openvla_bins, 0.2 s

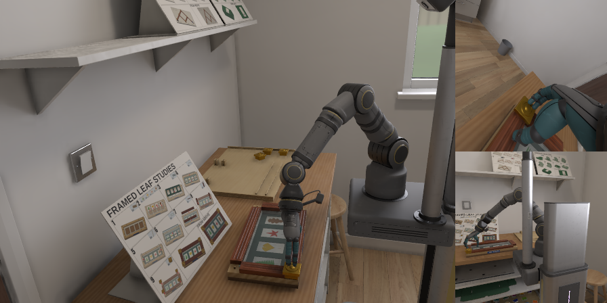R 178 278 993, 7 93 36, -26 37 -89, 52, tips 13 7 105, 18 72 105, 4 71 105. Base. Camera 702, -7 -93 -36

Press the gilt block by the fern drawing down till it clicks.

128 132 131 128 128 128 166 128 128 128 128 128 128 128 128 128 128 128 128
